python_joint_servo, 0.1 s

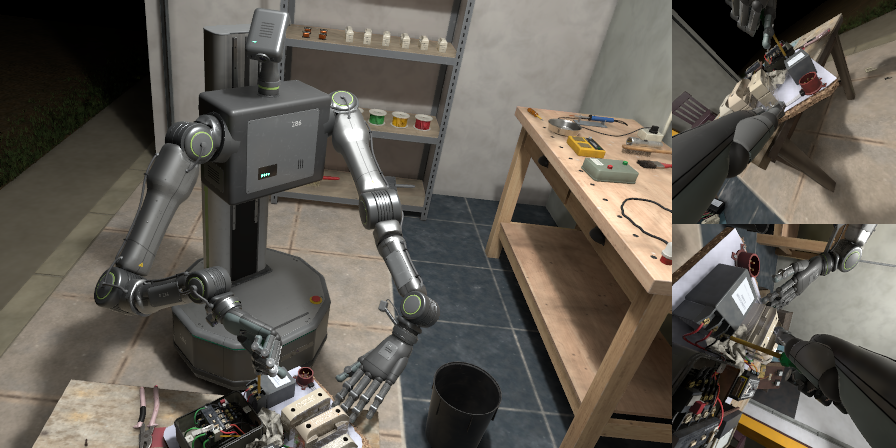R joints 15 41 116 29 -58 -59, 698 -455 164, 74 -51 -44, 54 84 -7, 0, tips 77 114 94, 26 52 83, 6 54 75, -15 53 67, -34 51 57. L joints 73 -10 11 48 -61 -75, 749 -156 -3, 2 -7 -100, -10 99 -7, 36, tips 66 -123 88, 32 -170 115, 5 -183 121, -21 -172 116, -48 -146 102. Torso joints 412. Camera 1314 -893 1015, -61 60 -51, 65 75 10
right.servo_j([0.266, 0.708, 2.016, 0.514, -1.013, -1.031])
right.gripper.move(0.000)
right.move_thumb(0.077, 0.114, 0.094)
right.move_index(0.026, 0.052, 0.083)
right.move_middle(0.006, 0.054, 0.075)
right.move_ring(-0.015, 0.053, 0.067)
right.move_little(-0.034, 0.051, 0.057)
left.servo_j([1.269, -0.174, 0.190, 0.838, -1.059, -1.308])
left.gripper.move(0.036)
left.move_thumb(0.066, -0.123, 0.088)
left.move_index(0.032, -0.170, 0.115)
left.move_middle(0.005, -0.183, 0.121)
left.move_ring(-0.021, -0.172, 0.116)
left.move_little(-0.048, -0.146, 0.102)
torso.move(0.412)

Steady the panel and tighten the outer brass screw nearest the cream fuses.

right.servo_j([0.288, 0.593, 2.067, 0.201, -1.181, -0.874])
right.move_thumb(0.076, 0.114, 0.095)
right.move_index(0.027, 0.053, 0.080)
right.move_middle(0.006, 0.055, 0.072)
right.move_ring(-0.015, 0.054, 0.065)
right.move_little(-0.034, 0.053, 0.056)
left.servo_j([1.280, -0.180, 0.170, 0.801, -1.060, -1.281])
left.gripper.move(0.021)
left.move_middle(0.003, -0.171, 0.132)
left.move_ring(-0.021, -0.173, 0.116)
left.move_little(-0.048, -0.145, 0.102)
